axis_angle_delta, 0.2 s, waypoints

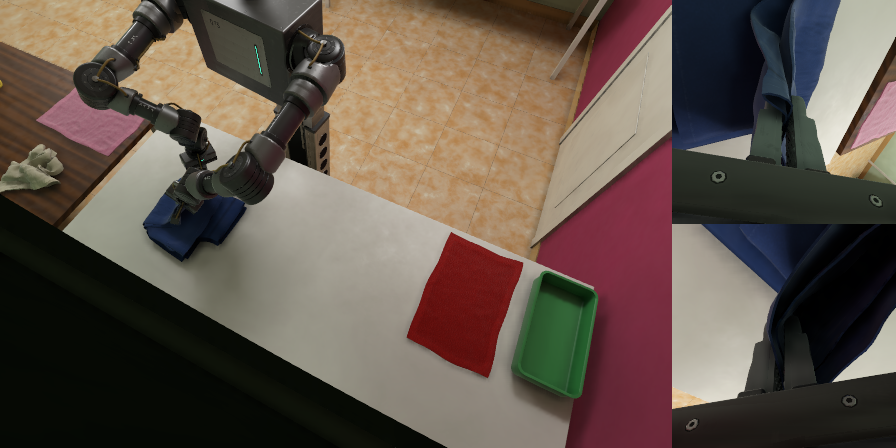R 355 -99 150, 6 -15 -99, 92 -38 11, 4. L 497 -67 162, 3 -56 -83, 10 -82 56, 6. Base. Camera 747 731 1272, -38 -24 -89, -55 83 1

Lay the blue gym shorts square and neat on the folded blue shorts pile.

right position: -0.3 1.1 -0.9; rotation: -0.84 -0.37 -0.40 0.8; gripper: 0.3
left position: 0.0 1.3 -1.0; rotation: -0.98 -0.19 0.00 0.9; gripper: 0.3
base: 0.0 0.0 0.0
